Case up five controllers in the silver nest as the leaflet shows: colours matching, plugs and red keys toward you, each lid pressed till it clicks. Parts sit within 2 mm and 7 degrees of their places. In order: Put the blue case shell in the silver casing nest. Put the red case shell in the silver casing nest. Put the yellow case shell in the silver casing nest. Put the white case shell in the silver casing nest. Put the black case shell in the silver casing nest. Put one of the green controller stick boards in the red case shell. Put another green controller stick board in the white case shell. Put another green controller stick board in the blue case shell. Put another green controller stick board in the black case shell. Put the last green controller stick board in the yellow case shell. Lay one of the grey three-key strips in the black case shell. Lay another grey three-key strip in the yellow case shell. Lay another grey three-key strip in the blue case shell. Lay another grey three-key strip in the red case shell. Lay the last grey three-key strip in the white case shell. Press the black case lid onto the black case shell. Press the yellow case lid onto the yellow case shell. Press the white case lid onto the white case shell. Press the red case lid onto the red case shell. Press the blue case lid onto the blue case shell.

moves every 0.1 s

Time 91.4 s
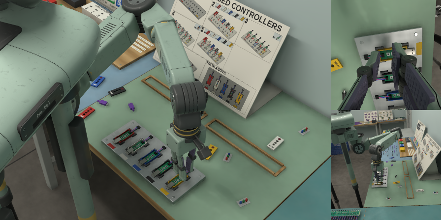C544 R518737440500600500415500448018e487673525

R558500531500528500500
R560500532501529500500
R561501532501529499500
R562500532500530499500
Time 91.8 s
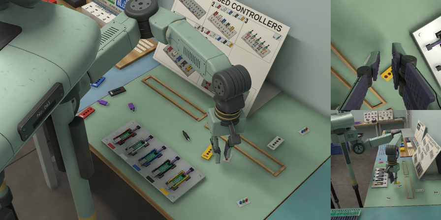C544 R543737453499600500401499488018e488679525

R562500532500530499500
R562500532501530499500
R561501532501529498500
R562500532500530498500
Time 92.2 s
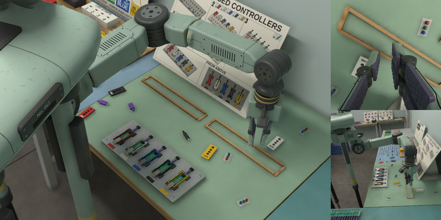C544 R569737467499600499405499530018e495682520

R561501532500530499500
R561502531501530499500
R560504530501528498500
R554508527501525498500
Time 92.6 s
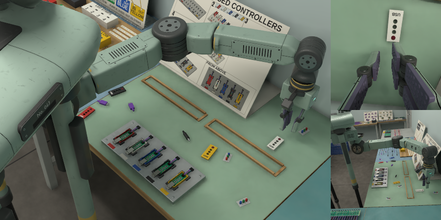C544 R594738480498600499425499567018e507684506

R545512523501522498500
R534512516501516498500
R520508509501509498500
R510504504
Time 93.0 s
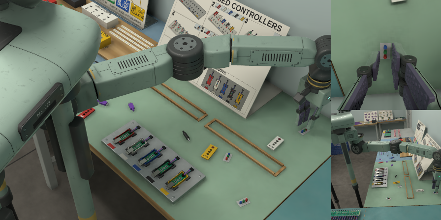C544 R606743486499600499440500580018e516687490

hold
R501500499501500499500
hold
hold
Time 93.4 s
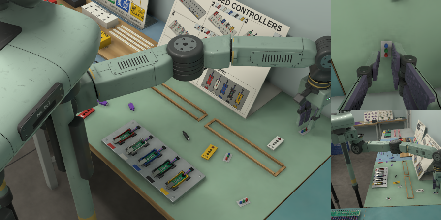C544 R606743486500600500441500580018e516687489

R500501500
R500504500
R499508500500501500500
R499513499
